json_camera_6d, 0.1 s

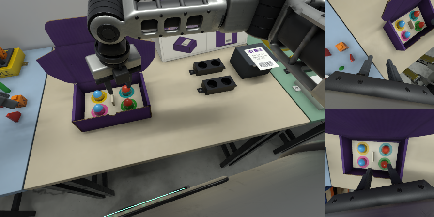R -124 -63 456, -15 42 90, 86 -39 33, 42. L -393 -21 402, 30 32 90, 83 38 -41, 40. Base. Head -17 57. Camera 477, 0 -54 -84
{"right": {"position": [-0.124, -0.063, 0.456], "rotation": [-0.482, -0.823, 0.300, 0.863, -0.386, 0.327], "gripper": 0.042}, "left": {"position": [-0.393, -0.021, 0.402], "rotation": [0.477, -0.866, 0.151, 0.826, 0.383, -0.413], "gripper": 0.040}, "base": [0.000, 0.000, 0.000], "head": [-0.300, 1.000]}

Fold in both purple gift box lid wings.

{"right": {"position": [-0.076, -0.080, 0.455], "rotation": [-0.611, -0.765, 0.204, 0.758, -0.492, 0.428], "gripper": 0.043}, "left": {"position": [-0.391, -0.030, 0.404], "rotation": [0.526, -0.842, 0.120, 0.791, 0.432, -0.432], "gripper": 0.040}, "base": [0.000, 0.000, 0.000], "head": [-0.299, 0.999]}
